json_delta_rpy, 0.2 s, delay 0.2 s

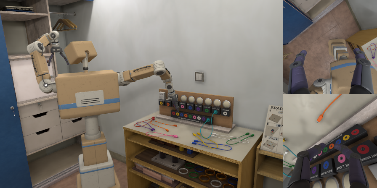R 24 -743 147, 7 -34 -94, 99 -13 12, 24, tips 0 -21 146, 0 20 146. L 332 197 588, 15 -1 -99, 0 -100 1, 126, tips 0 75 146, 0 -74 147. Base. Camera -1657 93 741, 93 -28 -23, -30 -95 -5

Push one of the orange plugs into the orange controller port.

{"right": {"position": {"x": -9.4, "y": 13.7, "z": -30.9}, "rotation": {"roll": 2.1, "pitch": 2.2, "yaw": -13.9}}}
